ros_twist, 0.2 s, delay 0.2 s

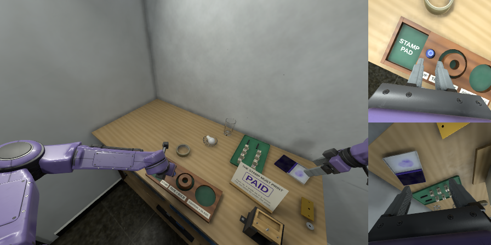R 530 -527 155, 29 24 -93, -64 77 0, 83. L 483 118 92, 40 -9 -91, -23 -97 0, 28. Base. Head 6 38. Camera 136 9 673, 78 8 -62, 10 -99 0

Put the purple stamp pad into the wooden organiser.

right_twist: {linear: {x: 0.037, y: -0.036, z: -0.163}, angular: {x: 0.01, y: -0.04, z: 0.00}}
right_gripper: {position: 0.030}
left_twist: {linear: {x: 0.000, y: 0.000, z: 0.000}, angular: {x: 0.00, y: 0.00, z: 0.00}}
left_gripper: {position: 0.028}
cmd_vel: {linear: {x: 0.000, y: 0.000}, angular: {z: 0.00}}
head: {pan: 0.00, tilt: 0.00}
